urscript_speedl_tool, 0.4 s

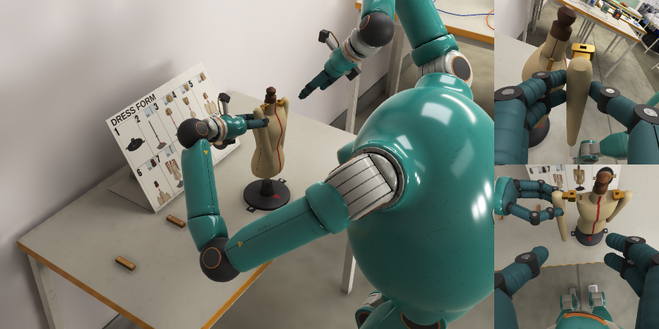R 156 749 1295, -49 80 35, 61 2 79, 59, tips 0 -39 145, 12 38 147, -12 37 147. L 27 872 1337, 65 31 70, 76 -36 -54, 18, tips 0 19 144, 12 -15 146, -12 -17 146. Base. Camera 1915, 0 60 80, 100 0 0

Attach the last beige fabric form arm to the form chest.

speedl(in_tool([0.080, 0.051, -0.072, 0.12, 0.37, -0.21]), a=5) # right
rq_move(134) # right
set_thumb([0.000, 0.000, 0.000]) # right
set_index([0.000, 0.000, 0.000]) # right
set_middle([0.000, 0.000, 0.000]) # right
speedl(in_tool([-0.004, -0.069, 0.018, 0.33, 0.08, 0.58]), a=5) # left
rq_move(249) # left
set_thumb([0.000, 0.000, 0.000]) # left
set_index([0.000, 0.000, 0.000]) # left
set_middle([0.000, 0.000, 0.000]) # left
set_base([0.000, 0.000, 0.000])
